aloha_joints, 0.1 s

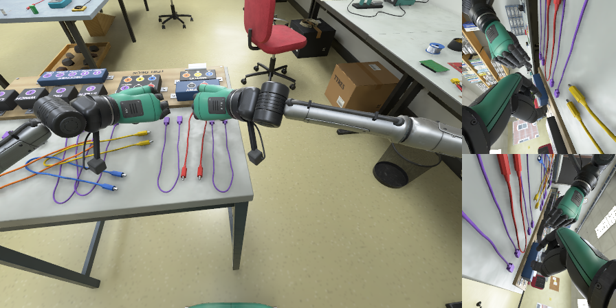R joints 84 35 -87 103 37 -28 -22, 598 55 59, 82 11 -56, -10 99 5, 13, tips 15 27 124, 15 66 125, 6 44 75, -10 40 66, -22 39 60. L joints 37 59 -33 114 62 -33 -65, 598 197 56, 83 7 -55, -12 99 -4, 12, tips 15 -27 124, 15 -66 125, 6 -44 75, -10 -40 66, -21 -39 60. Torso joints 198. Base. Head 0 40. Camera 162 0 400, 64 0 -77, 0 -100 0
[0.643, 1.034, -0.571, 1.984, 1.088, -0.576, -1.126, 0.13, 0.015, -0.027, 0.124, 0.015, -0.066, 0.125, 0.006, -0.044, 0.075, -0.010, -0.040, 0.066, -0.021, -0.039, 0.060, 1.472, 0.603, -1.522, 1.793, 0.643, -0.496, -0.378, 0.14, 0.015, 0.027, 0.124, 0.015, 0.066, 0.125, 0.006, 0.044, 0.075, -0.010, 0.040, 0.066, -0.022, 0.039, 0.060, 0.198, 0.000, 0.000, 0.000, 0.000, 0.697]

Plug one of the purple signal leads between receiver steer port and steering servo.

[0.643, 0.979, -0.598, 1.963, 1.019, -0.583, -1.109, 0.13, 0.015, -0.027, 0.124, 0.015, -0.066, 0.125, 0.006, -0.044, 0.075, -0.010, -0.040, 0.066, -0.021, -0.039, 0.060, 1.472, 0.603, -1.522, 1.793, 0.643, -0.495, -0.378, 0.13, 0.015, 0.027, 0.124, 0.015, 0.067, 0.125, 0.006, 0.044, 0.075, -0.010, 0.040, 0.066, -0.021, 0.039, 0.059, 0.198, 0.000, 0.000, 0.000, 0.003, 0.695]
